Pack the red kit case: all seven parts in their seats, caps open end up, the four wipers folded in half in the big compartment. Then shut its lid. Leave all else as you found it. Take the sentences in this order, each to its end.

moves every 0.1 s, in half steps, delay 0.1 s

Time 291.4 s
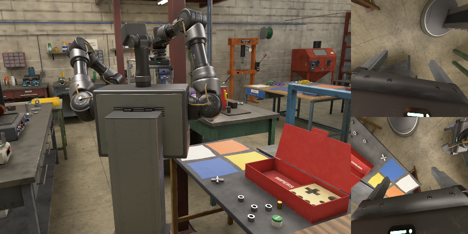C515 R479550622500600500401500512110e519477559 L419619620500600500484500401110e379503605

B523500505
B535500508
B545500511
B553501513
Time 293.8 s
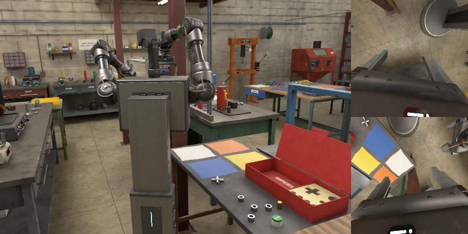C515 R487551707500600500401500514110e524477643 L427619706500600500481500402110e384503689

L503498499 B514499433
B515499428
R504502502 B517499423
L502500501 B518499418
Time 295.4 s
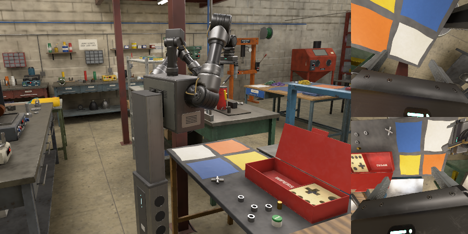C515 R583551674500600500448500585110e557477605 L545619720500600500412500453110e505503742

R497498501 B508499465
R495498502 B506499473
L497500503 B504499482
B502500491
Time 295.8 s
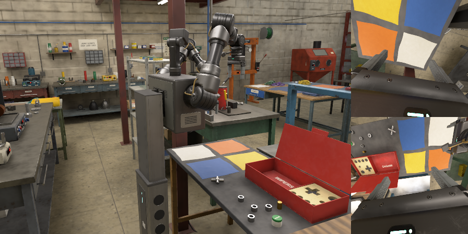C515 R591550666500600500457500590110e559477599 L558619715500600500407500462110e522503741

hold
R497500503
hold
hold
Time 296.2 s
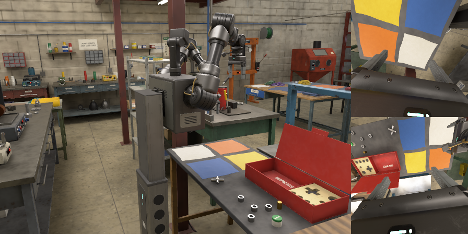C515 R592551665500600500458500591110e559477598 L558619715500600500407500463110e524503741

hold
hold
hold
R501502498500504500500
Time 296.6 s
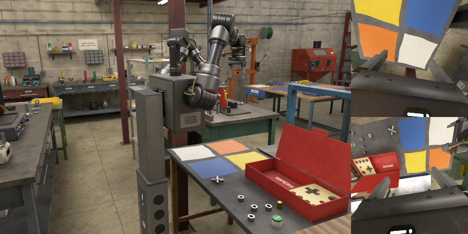C515 R592551665500600500458500591110e559477599 L558619715500600500407500463110e524503741

R504508500502508501500
R509514500504514502500
R514518498503520503500
R518524495503526503500
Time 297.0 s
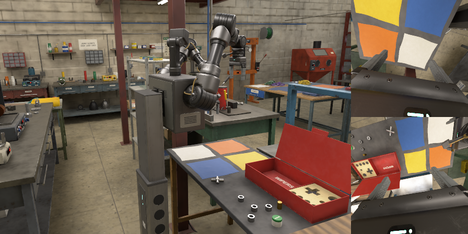C515 R593552665499600501464498593110e561477598 L558619715500600500407500463110e524503741

R520530494505532504500
R523536493504538506500
R527542493506544507500e543516489
R528548491505548509500
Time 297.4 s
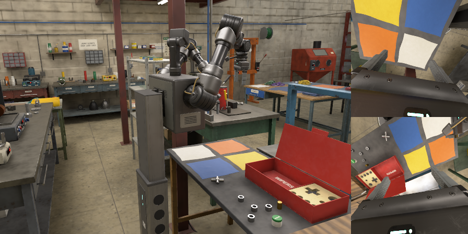C515 R597559664496600504488495599110e569479596 L558619715500600500407500463110e524503741

R532554488505554509500
R531560485504560511500
R532566482502564510500
R531572479501568512500e563536478
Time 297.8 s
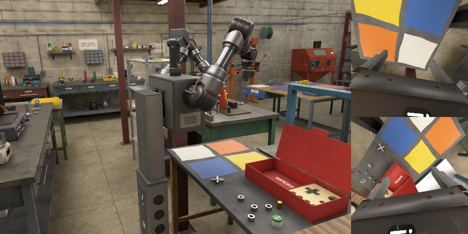C515 R604571662492599510528493596110e580484593 L558619715500600500407500463110e524503741

R532576477500572513500e565540477
R530582472500578515500e568546472
R528588467497582516500
R526594463497584516500
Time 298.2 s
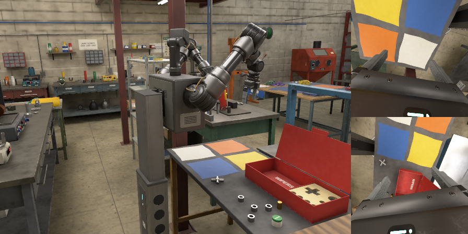C515 R610587657489598515573498569110e593493588 L558619715500600500407500463110e524503741

R521596459494588517500
R517598453494590517500
R512600449492592518500
R508604444490594517500
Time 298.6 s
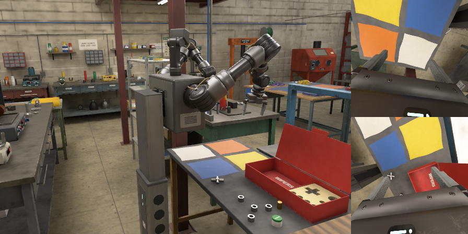C515 R614607648487597519599511513110e607506581 L558619715500600500407500463110e524503741

R501602441490594517500
R496602437488594517500e548586447
R492600430487594518500e542592447
R487600426487596518500e535590443
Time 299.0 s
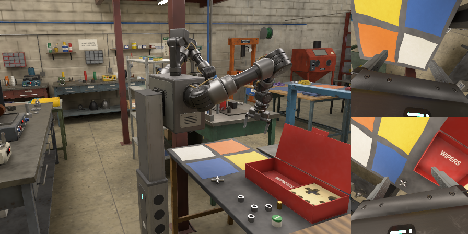C515 R615628636487597519583521448110e618523571 L558619715500600500407500463110e524503741

R481594425486594516500e526586444
R474592422484594515500e520586441
R470586421485592513500e513582442
R467578419486590511500e506582439
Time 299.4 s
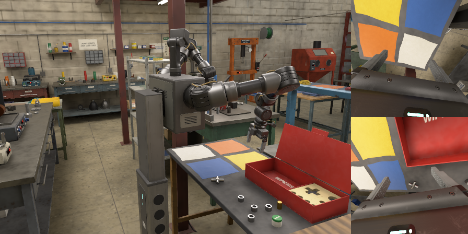C515 R611648620488598518530521407110e624541559 L558619715500600500407500463110e524503741

R463574417484588510500e501578439
R460568418487586509500e495574443
R460562420488582508500e492564441
R459554422486578507500e486566443
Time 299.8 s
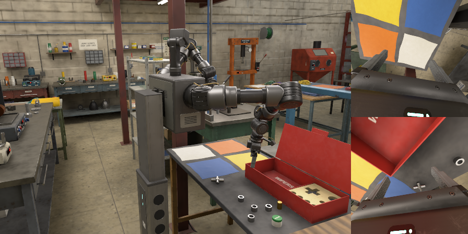C515 R603663603492599514469511406110e625557547 L558619715500600500407500463110e524503741

R458548424487574505500
R459542426488572503500
R459536431490568502500e479544451
R460530433490564502500e477542450
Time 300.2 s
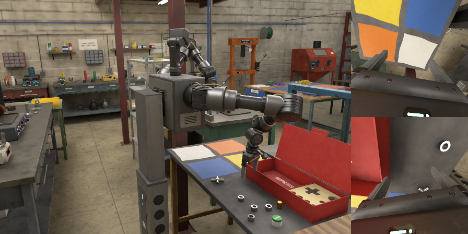C515 R595672588495599509425502434110e622569535 L558619715500600500407500463110e524503741

R460524438490558502500e475540453
R464518444491552500500e477532459
R467516447492548499500e480526462
R470512451494544499500e478518466
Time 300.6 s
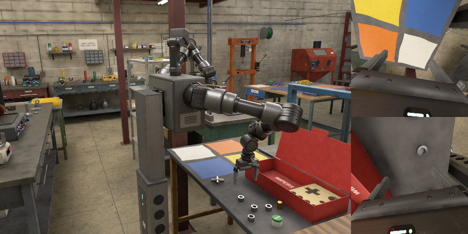C515 R587677575497600505405499469110e617577526 L558619715500600500407500463110e524503741

R473510457494538499500e481518469
R477506463495534498500e483516475
R478506470496528498500
R484504477496522498500
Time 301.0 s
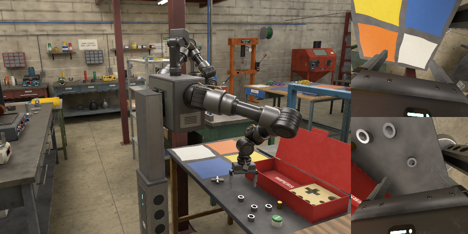C515 R582679567499600502400499495110e613581519 L558619715500600500407500463110e524503741

R489502482498516499500
R492500488498510499500
R494500493498506499500
hold
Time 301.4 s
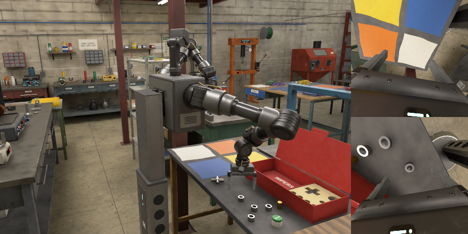C515 R580679563500600500400500506110e611582516 L558619715500600500407500463110e524503741

hold
hold
R502508501500500500460
R503518499500500500460
R503528499500500500460
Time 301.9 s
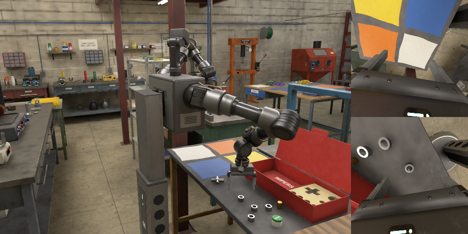C515 R580680563500600500400500506109e611582517 L558619715500600500407500463110e524503741

R502532501500500500460
R502536501500500500466
R502536501
R500532500
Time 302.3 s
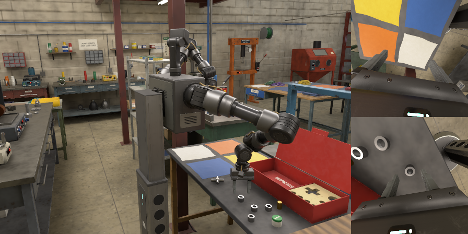C515 R580686563500600499400500506051e610586517 L558619715500600500407500463110e524503741

R500526500
R500520500
R500514500
R500508500
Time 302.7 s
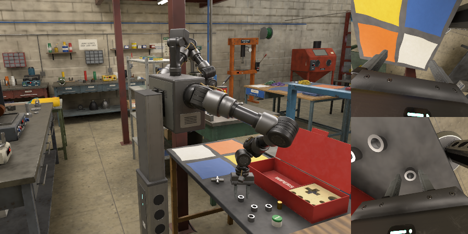C515 R580692563500600499400500506046e608590516 L558619715500600500407500463110e524503741

hold
hold
hold
R499500502502500501495
hold
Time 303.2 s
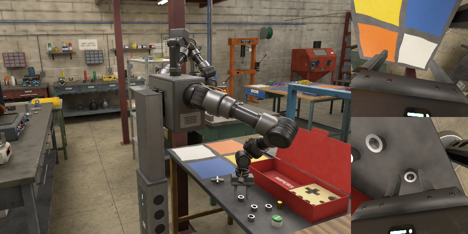C515 R580693563500600500400500506046e608590516 L558619715500600500407500463110e524503741

R500500500500500500500
hold
R500500500500500500495
hold
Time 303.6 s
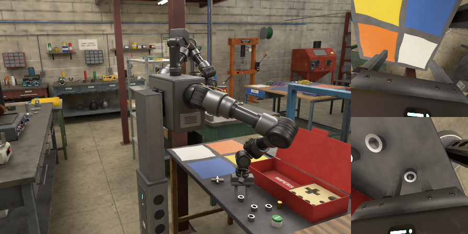C515 R580693563500600500400500506041e608590516 L558619715500600500407500463110e524503741

R500500500500500500495
hold
R500498500500500500495
hold
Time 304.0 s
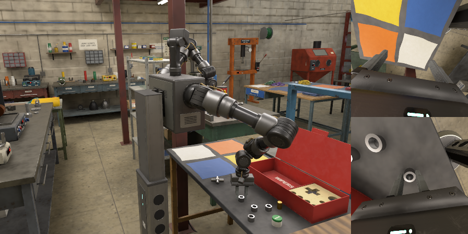C515 R580693563500600500400500506031e608590516 L558619715500600500407500463110e524503741

hold
hold
R500500500500500500495
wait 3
R500478500
R503456499
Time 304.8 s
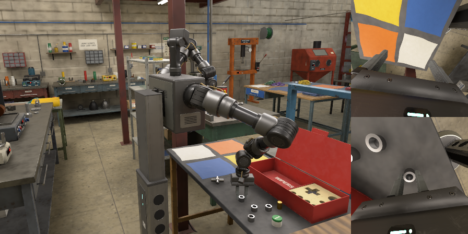C515 R580693563500600500400500506030e608590516 L558619715500600500407500463110e524503741

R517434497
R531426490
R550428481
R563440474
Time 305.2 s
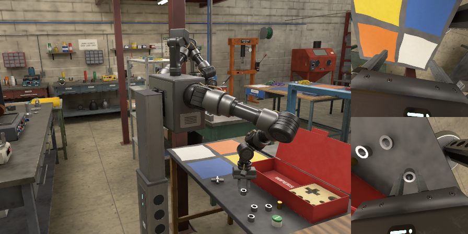C515 R584681563500600500400500506030e609582513 L558619715500600500407500463110e524503741

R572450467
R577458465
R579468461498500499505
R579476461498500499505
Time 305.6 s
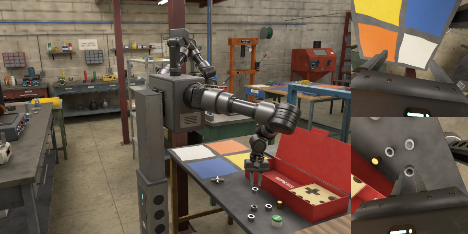C515 R598670556500600500400500506025e603571503 L558619715500600500407500463110e524503741

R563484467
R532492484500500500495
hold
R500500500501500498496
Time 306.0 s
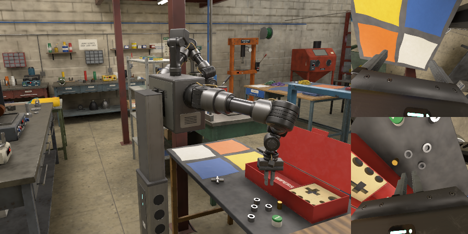C515 R610667550499600500400499506015e600568499 L558619715500600500407500463110e524503741

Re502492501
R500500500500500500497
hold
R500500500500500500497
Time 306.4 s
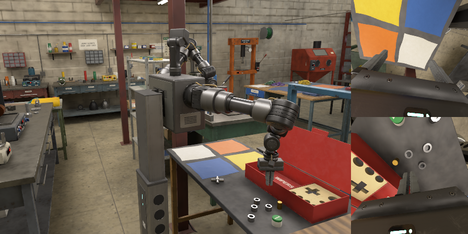C515 R610667550500600500400500506005e600567499 L558619715500600500407500463110e524503741

R497502503500500500540
R486508507
R477516512
R467524516
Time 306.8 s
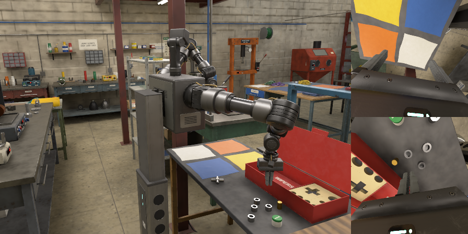C515 R609668551500600500400500506012e600567499 L558619715500600500407500463110e524503741

R464532521
R463540518
R468544516
R475550511
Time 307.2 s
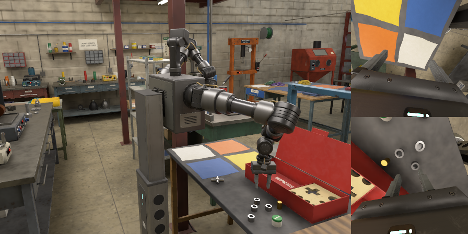C515 R602674555500600500400500506045e603571503 L558619715500600500407500463110e524503741

R483552508
R489554504
R494552504
R497548501e506524516
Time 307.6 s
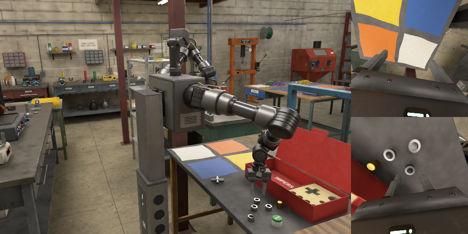C515 R598685556500600500400500506045e605578507 L558619715500600500407500463110e524503741

R500540500e505520513
R500528500e503514508
R500518500e500510504
R500508500
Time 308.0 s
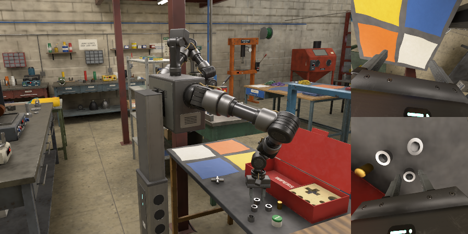C515 R598693557499600500400499506045e606582509 L558619715500600500407500463110e524503741

hold
hold
R500500500500500500460
R500500500500500500460
R500500500500500500460
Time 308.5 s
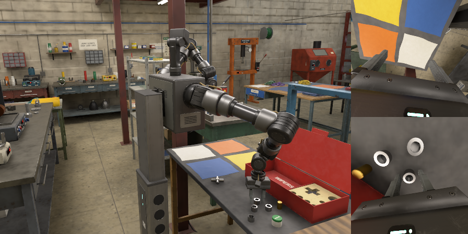C515 R598694556500600500400500506045e606583510 L558619715500600500407500463110e524503741

R500498500500500500460
R500498500500500500470
hold
hold
